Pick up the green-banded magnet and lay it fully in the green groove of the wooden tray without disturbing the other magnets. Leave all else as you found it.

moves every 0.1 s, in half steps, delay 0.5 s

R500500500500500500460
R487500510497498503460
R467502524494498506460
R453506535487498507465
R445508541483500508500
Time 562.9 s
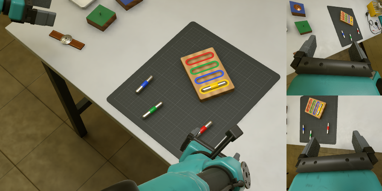C557 R512751373529566569581522445094 L409735475587549512529471409094

R442508541482502507500
R452510528484502504500
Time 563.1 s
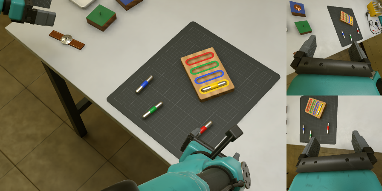C557 R510751374527567569581523446079 L409735475587549512529471409094

R469508523489502500500
R480506517493504499500
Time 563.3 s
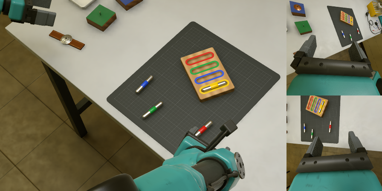C557 R506751377526570566581522445065 L409735475587549512529471409094

R480506517494506497500
R479506515493506496500
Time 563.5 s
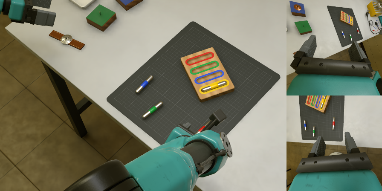C557 R500752382524575561580521443048 L409735475587549512529471409094

R479504516493504496500
R479506515493504496500
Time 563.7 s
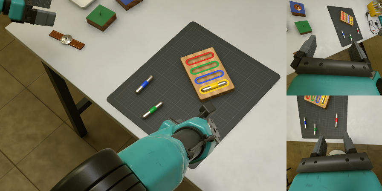C557 R497753384524578557579518442048 L409735475587549512529471409094

R466512528490510493500
R455516539490514487500
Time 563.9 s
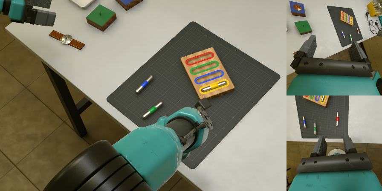C557 R494753387526580554578516439048 L409735475587549512529471409094

R446520545494516480500
R448520547500516475500
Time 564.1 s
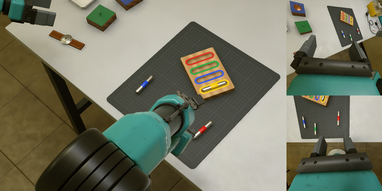C557 R492754388528581552577514438048 L409735475587549512529471409094

R449522551506514475500
R449524551513510476500
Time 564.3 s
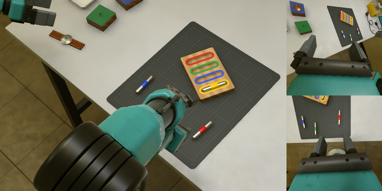C557 R488755392533582547575508434048 L409735475587549512529471409094

R448530555518506479500
R453536555521504482500
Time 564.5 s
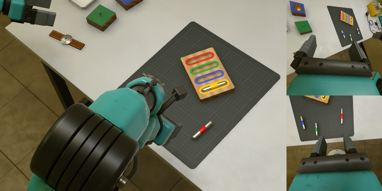C557 R483757395539580545572503431048 L409735475587549512529471409094

R460544551520502486500
R472544542514502492500
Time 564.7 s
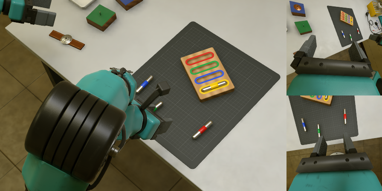C557 R477760402551573544568497426048 L409735475587549512529471409094

R486540531
R497534520
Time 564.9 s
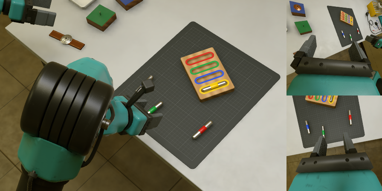C557 R471763408557566548566498425048 L409735475587549512529471409094

R503522508
R503510503
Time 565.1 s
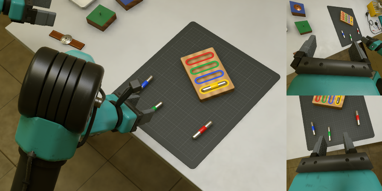C557 R467768413561560552565500424048 L409735475587549512529471409094

hold
R500500500
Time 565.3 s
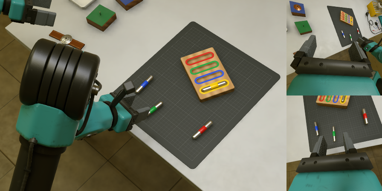C557 R466771416561558553565500424048 L409735475587549512529471409094

hold
hold
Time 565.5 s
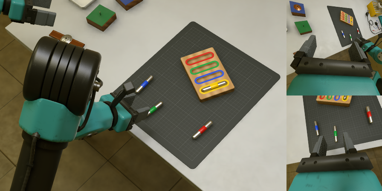C557 R466774417561559553565500424048 L409735475587549512529471409094

R506512506500500500485
R513524510
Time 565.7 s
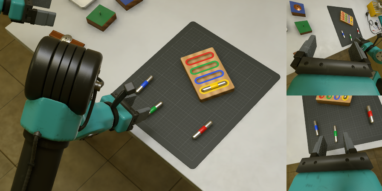C557 R467774417561559553565500424048 L409735475587549512529471409094

R517536514500502500500
R517542514
R516540513
R511532509
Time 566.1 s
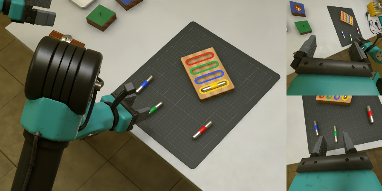C557 R467774417561559553565500424047 L409735475587549512529471409094

R506520506
R504514504
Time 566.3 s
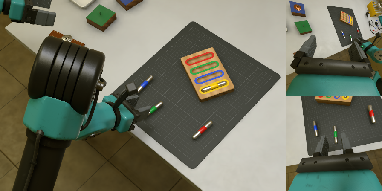C557 R469779419562559553565500424033 L409735475587549512529471409094

hold
hold
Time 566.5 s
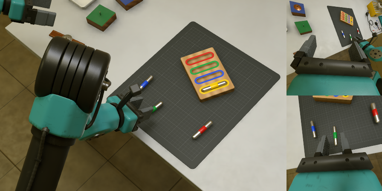C557 R470783420562559552564500423033 L409735475587549512529471409094

hold
R500500500499500501467
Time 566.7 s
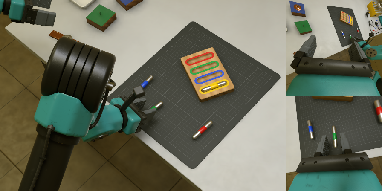C557 R471786421562559552564500424033 L409735475587549512529471409094

hold
hold
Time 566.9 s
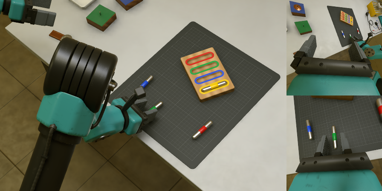C557 R472787422562559552564500423033 L409735475587549512529471409094

hold
hold
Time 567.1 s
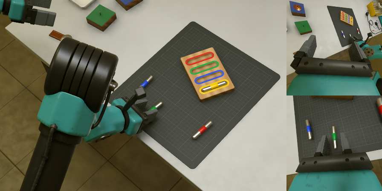C557 R472787422562559552564500423033 L409735475587549512529471409094

hold
R500490500
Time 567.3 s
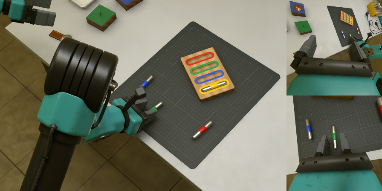C557 R472787422562559552564500423018 L409735475587549512529471409094

R500470500501500499500
R501446501501502499500
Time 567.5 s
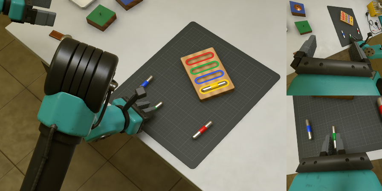C557 R472787422562559552564500423012 L409735475587549512529471409094

R507422504500506500500
R521416518500514500500
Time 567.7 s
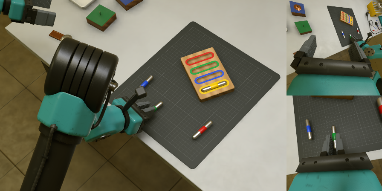C557 R472787422562559552564500423012 L409735475587549512529471409094

R539428540500520500500
R558450558500522500500
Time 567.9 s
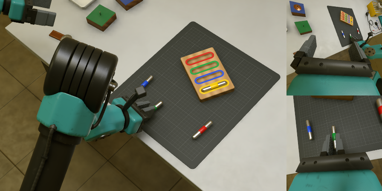C557 R472784422562559552564500423012 L409735475587549512529471409094

R566472567500524500500
R571494571500524500500
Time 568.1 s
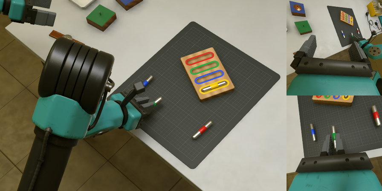C557 R473773422564559550562500421012 L409735475587549512529471409094

R572508572500524500500
R566518567500520500500
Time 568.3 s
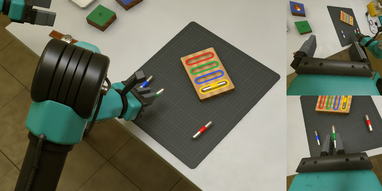C557 R478766428568559544555500416012 L409735475587549512529471409094

R558528558501516499500
R542532543501510499500
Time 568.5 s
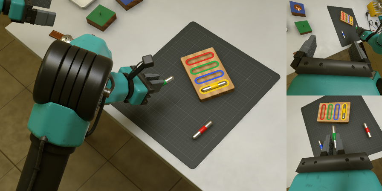C557 R483764433571559539549500413012 L409735475587549512529471409094

R530530530
R517522520
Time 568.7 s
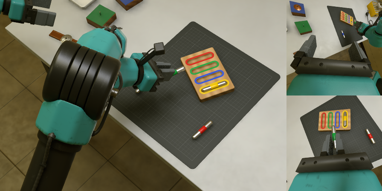C557 R491765441574559533540500409012 L409735475587549512529471409094

hold
R501504501
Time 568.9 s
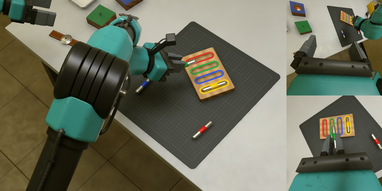C557 R499769449576559527533500406012 L409735475587549512529471409094

hold
hold
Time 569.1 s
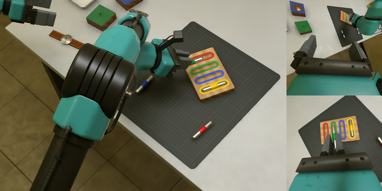C557 R501772451576559526533500405012 L409735475587549512529471409094

hold
R514508503
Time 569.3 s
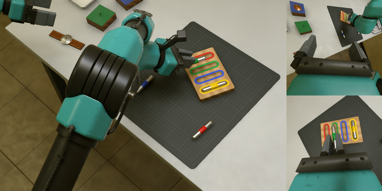C557 R502773452576559527533500406012 L409735475587549512529471409094

R527520507500502500500
R531530509
R527534510
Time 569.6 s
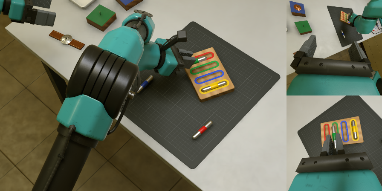C557 R502773452576559527533500406012 L409735475587549512529471409094

R520532506
R508526503
R501518501
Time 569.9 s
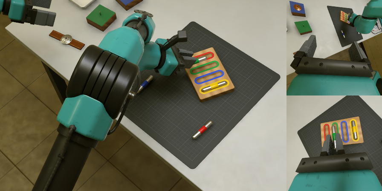C557 R505774453576559526533500405012 L409735475587549512529471409094

R500512500
hold
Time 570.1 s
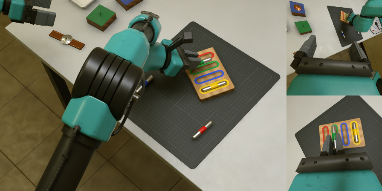C557 R508778454577559526532500405012 L409735475587549512529471409094

hold
hold
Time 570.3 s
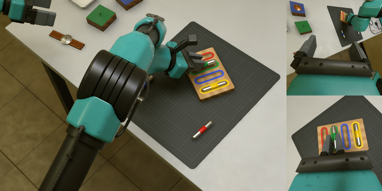C557 R510782454577559526532500405012 L409735475587549512529471409094

R500500500500500500514
hold
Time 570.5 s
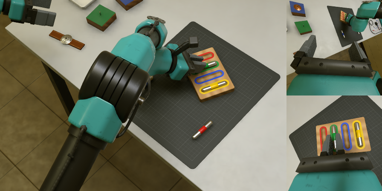C557 R510783454577559526532500405012 L409735475587549512529471409094

hold
hold
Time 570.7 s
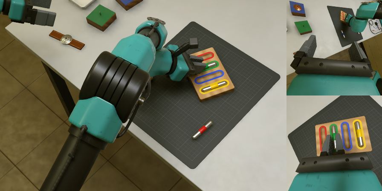C557 R510783454577559526532500405012 L409735475587549512529471409094

R500488500
R499470499
R490446496
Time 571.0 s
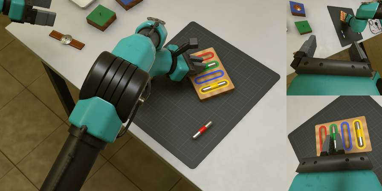C557 R510783454577559526532500405023 L409735475587549512529471409094

R479424493
R470420490
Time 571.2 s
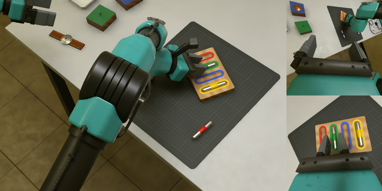C557 R510783454577559526532500405026 L409735475587549512529471409094

R466430489
R466446489
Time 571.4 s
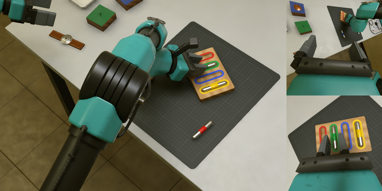C557 R510781454577559526532500405026 L409735475587549512529471409094

R470460490
R480476494
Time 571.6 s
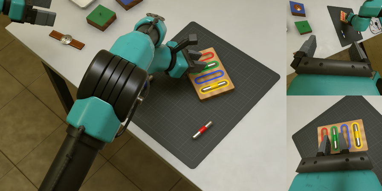C557 R508775454577559526532500405026 L409735475587549512529471409094

R492490497
hold
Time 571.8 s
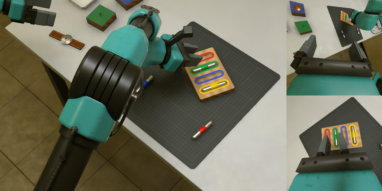C557 R505766452577559526532500405026 L409735475587549512529471409094

hold
hold
